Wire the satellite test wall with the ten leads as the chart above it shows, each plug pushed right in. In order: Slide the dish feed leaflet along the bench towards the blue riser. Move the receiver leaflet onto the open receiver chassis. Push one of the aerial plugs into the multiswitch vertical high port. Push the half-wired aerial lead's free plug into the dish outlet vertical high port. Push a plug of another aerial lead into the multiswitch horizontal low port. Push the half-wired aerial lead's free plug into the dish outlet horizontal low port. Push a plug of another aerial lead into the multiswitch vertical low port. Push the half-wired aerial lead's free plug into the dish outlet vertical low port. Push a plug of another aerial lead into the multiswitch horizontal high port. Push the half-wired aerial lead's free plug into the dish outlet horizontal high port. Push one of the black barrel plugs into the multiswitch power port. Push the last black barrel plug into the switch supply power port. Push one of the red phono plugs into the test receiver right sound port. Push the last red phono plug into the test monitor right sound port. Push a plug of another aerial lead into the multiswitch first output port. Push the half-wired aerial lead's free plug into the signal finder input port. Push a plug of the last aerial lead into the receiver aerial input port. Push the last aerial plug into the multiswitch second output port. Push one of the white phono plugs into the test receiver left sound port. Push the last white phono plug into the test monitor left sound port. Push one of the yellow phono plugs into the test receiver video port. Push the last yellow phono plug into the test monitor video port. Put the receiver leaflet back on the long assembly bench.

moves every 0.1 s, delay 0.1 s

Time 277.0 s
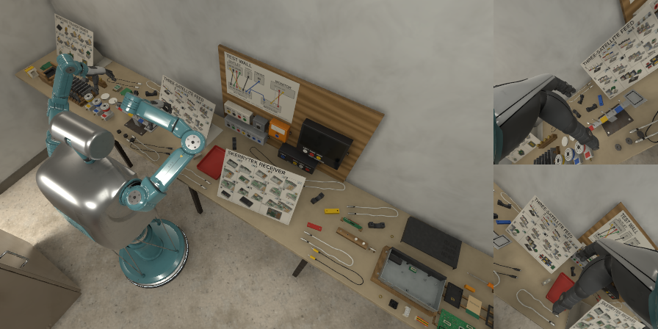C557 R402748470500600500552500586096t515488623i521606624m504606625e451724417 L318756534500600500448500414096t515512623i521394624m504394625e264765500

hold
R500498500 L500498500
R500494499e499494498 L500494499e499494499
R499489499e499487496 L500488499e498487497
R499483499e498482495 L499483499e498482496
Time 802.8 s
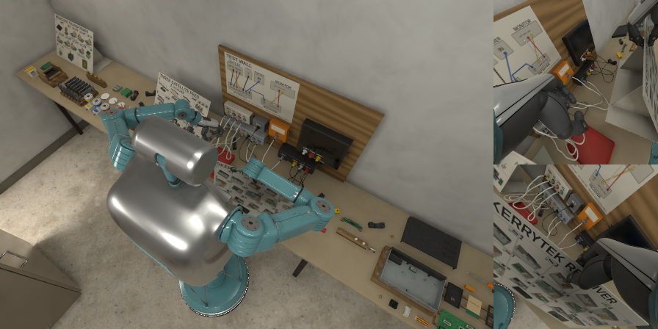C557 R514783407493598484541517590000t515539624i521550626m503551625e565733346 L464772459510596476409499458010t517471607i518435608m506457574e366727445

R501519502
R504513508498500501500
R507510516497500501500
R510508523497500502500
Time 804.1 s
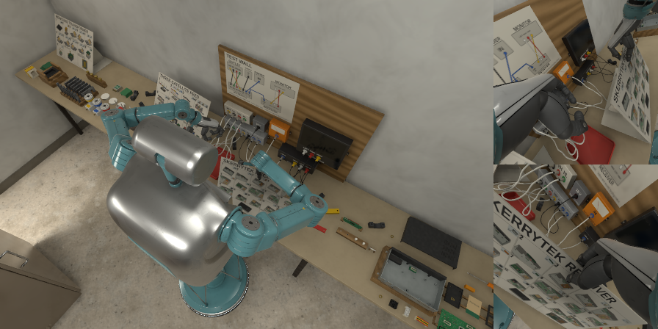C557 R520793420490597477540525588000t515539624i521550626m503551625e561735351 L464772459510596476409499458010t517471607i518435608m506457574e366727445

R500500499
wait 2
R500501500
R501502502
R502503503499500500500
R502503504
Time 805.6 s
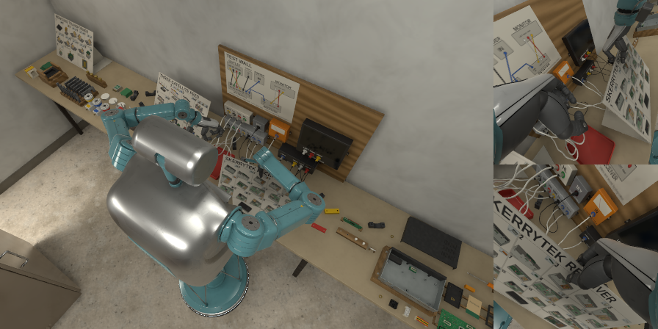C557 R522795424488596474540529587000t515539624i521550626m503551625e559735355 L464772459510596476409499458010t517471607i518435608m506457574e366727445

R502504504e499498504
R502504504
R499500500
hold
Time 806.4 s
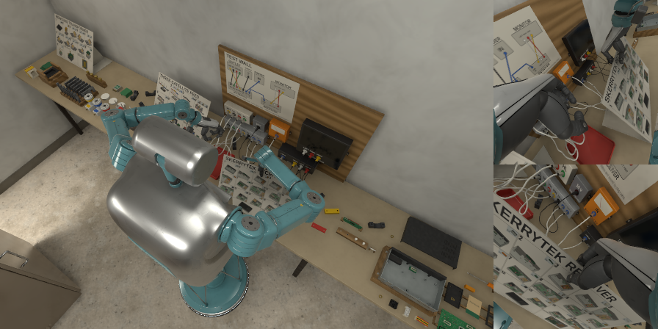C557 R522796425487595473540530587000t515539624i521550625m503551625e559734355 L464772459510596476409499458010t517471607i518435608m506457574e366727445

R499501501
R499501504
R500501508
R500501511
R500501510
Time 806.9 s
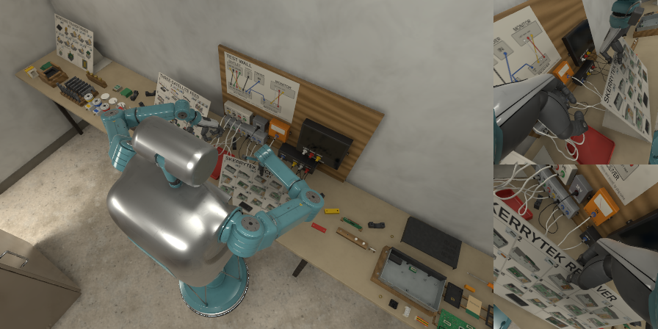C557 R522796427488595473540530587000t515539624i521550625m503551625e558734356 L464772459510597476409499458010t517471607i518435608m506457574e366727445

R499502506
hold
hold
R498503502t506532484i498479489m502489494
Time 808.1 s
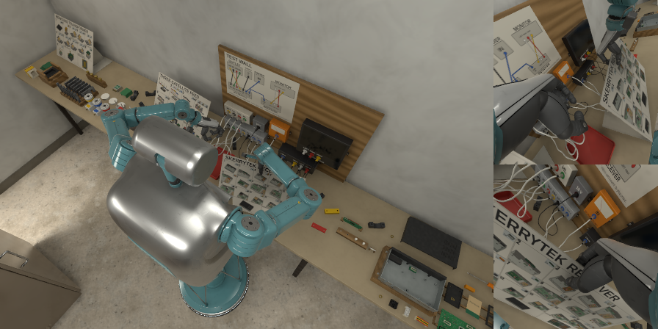C557 R522796430487595473540530587007t514532624i521554625m503556625e556735359 L464772459510596476409499458010t517471607i518435608m506457574e366727445

R504483510t502486499i500514500m500513500
R506478514t501490500i500509500
R506474514t500499500m501503500
R504474509t500504501
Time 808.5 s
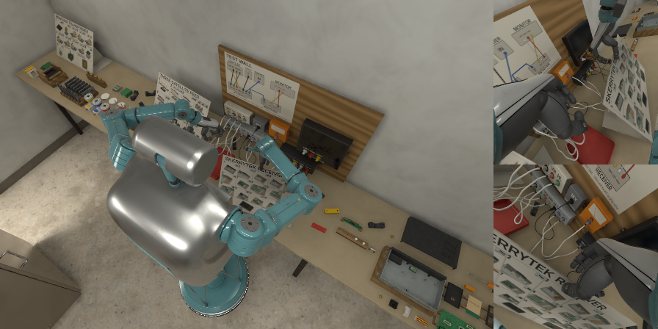C557 R524786435487595473540530587037t516518624i521570625m504570625e556730362 L464772459510596476409499458010t517471607i518435608m506457574e366727445

R500477501500499500500
R494480487
R488484473
R484488464
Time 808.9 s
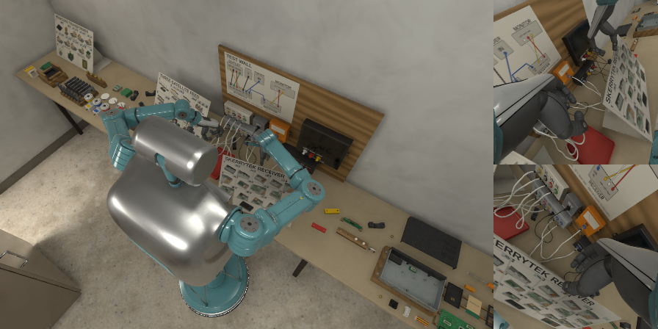C557 R523778432488596473539529587032t516523624i521570625m504570625e558727362 L464772459511596476409499458010t517471607i518435608m506457574e366727445

R482491461
R486494469
R491496480
R496498490
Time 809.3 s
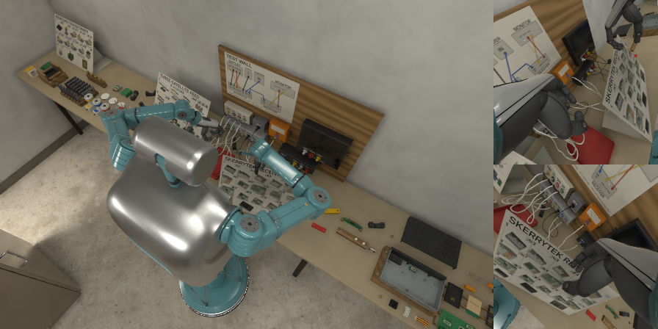C557 R517775418488596474539529587032t516523624i521570625m504570625e562728355 L464772459511596476409499458010t517471607i518435608m506457574e366727445

hold
hold
hold
hold
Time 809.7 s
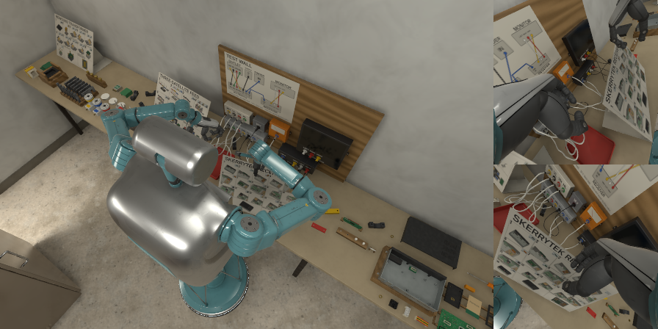C557 R516774416488596473539530587032t516523624i521570625m504570625e563728354 L464772459510596476409499458010t517471607i518435608m506457574e366727445

hold
hold
hold
hold
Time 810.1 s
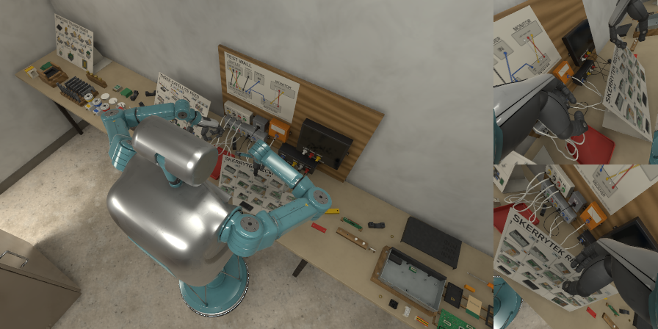C557 R516774416488595473539530587032t516523624i521570625m504570625e563728354 L464772459510596476409499458010t517471607i518435608m506457574e366727445

hold
hold
hold
hold
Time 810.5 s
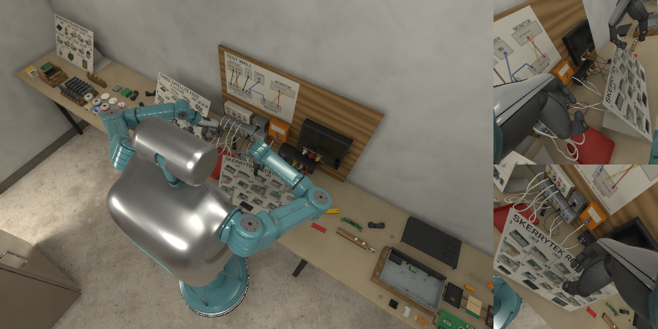C557 R516774416488595473539530587032t516523624i521570625m504570625e563728354 L464772459510596476409499458010t517471607i518435608m506457574e366727445

done
